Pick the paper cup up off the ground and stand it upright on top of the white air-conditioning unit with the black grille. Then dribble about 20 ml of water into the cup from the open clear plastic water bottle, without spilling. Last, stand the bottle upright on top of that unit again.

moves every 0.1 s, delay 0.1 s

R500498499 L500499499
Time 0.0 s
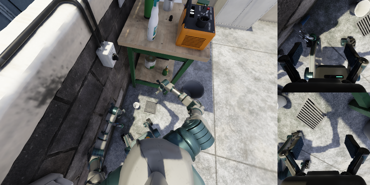C569 R562750346500600500587500550096e605672282 L451741281500600500586500550096e426685205 E470569

R494500496501500501500 L502499496502500501500
R484504492502500501500 L506499490505500503500
R474509487504500502500 L508500486507500504500
R465513483506500503500 L509500485509500505500
R459515481506500503500 L510500484509500505500
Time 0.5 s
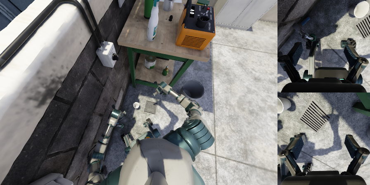C569 R554753342498600504587500550096e603674280 L454741276496600508586500550096e426687199 E470569

R457515481506500504500 L510500483508500505500
R457515480507500504500 L510500484508500505500
R457516479507500504500 L510500484509500505500
R457516479506500504500 L509500485508500505500
R457516479506500504500 L509500487507500504500
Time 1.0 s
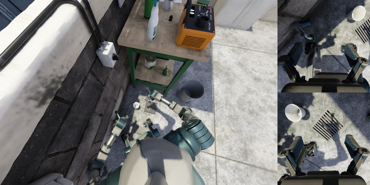C569 R530763331491598516587500550096e593684273 L459742268486596524586500550096e427689187 E470569

R457515480507500504500 L506499491505501503500
R458516480507500504500
R458517481506499504500 L500499499
R458518482506499503500
R461521488506500503500
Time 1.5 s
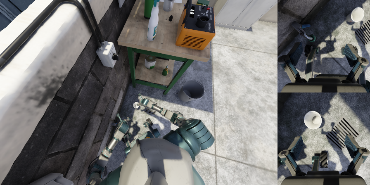C569 R506774321484595527586500550096e577691264 L462742265483594530587500550096e428689182 E470569

R466525496505500503500
R475525503503500502500
R487520507
R496511507
R500503504
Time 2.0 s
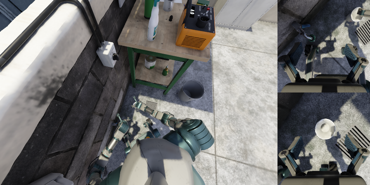C569 R493787321482593532587500550096e558693264 L462742265483594529587500550096e429689182 E470569

hold
hold
hold
hold
L500498499
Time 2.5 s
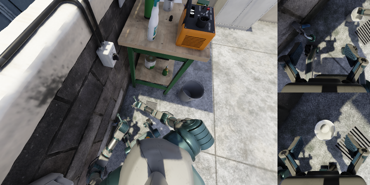C569 R492787322481593532587500550096e557693265 L462742265483594530587500550096e429689182 E470569

R501498500
hold
R501498499
hold
hold
